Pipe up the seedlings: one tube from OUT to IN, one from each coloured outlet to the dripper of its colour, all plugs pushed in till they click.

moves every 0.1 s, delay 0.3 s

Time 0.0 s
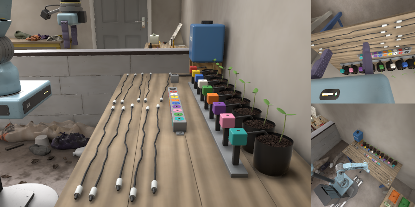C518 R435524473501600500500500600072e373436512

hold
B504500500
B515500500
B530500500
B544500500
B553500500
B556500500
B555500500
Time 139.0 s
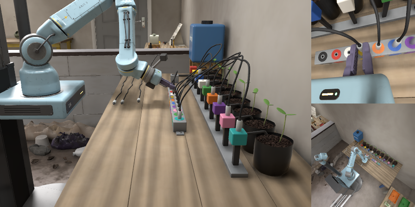C518 R520570510588547500500500400011e461475547

R500509500
R500510499
R500510499
R500510499
R500508499
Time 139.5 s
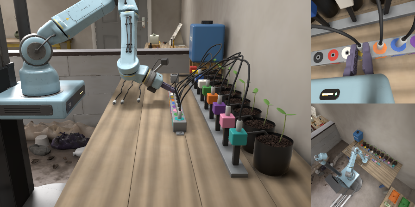C518 R520574511589546500500500400011e464479547

hold
hold
R500503499
R500500499
R500499499
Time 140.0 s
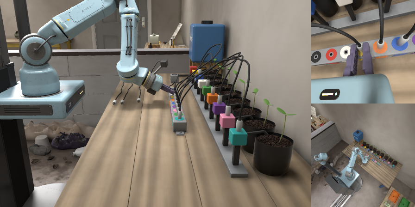C518 R520575511589545500500500400011e465481547

hold
hold
R500499499500500500514
R500499499500500500508
hold
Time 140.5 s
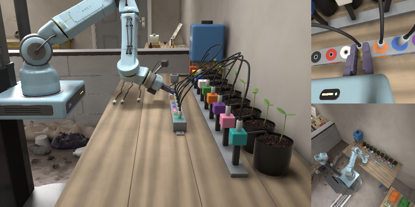C518 R520575511588547500500500400011e464480547

hold
R494496500
R483488498500501501500
R477483504500504504500
R478483515501509510500
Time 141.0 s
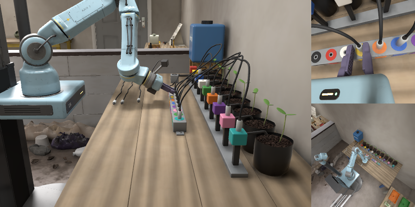C518 R519574510588547500500500400019e464479547

R480486525501512515500
R485490530502512516500e455475537
R492495534503512516500e460486538
R496496537503513515500e465489529
R496496537503513515500
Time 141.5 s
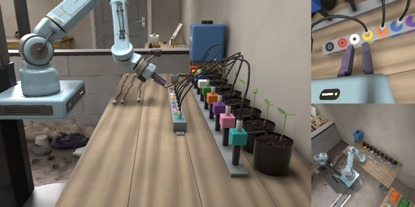C518 R508567519577563489485501401019e446464558

R495497536504512515500
R495497538506513516500
R495496541507514516500
R495496543508515517500
R494496547510516518500
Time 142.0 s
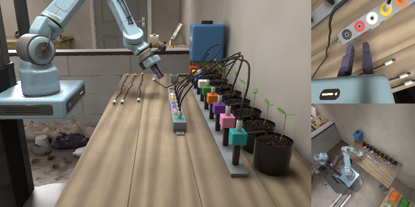C518 R505565539552583479462500407019e432458565

R494496550512517518500e508502493
R493495552513517518500e510506498
R493496553515517518500
R494496553516518516500
R494497552517518515500
